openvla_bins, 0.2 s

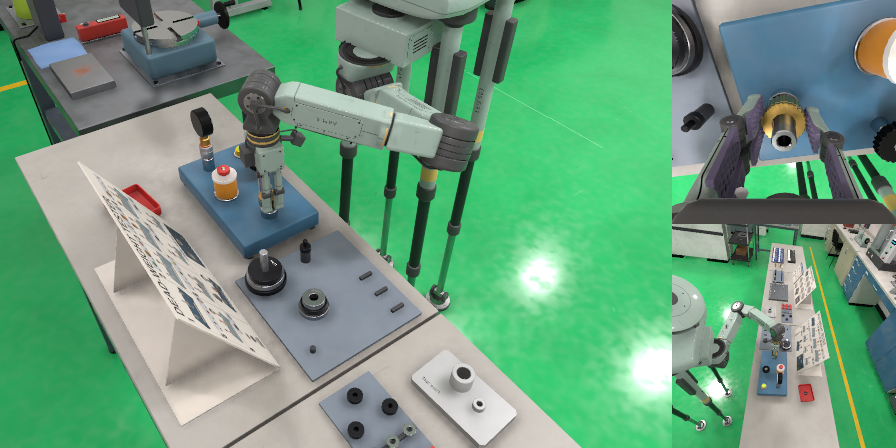R -144 -60 1224, -2 72 69, -45 -63 64, 41. Base. Camera 908, 2 -72 -70

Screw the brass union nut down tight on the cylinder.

128 128 128 128 159 157 70 128 128 128
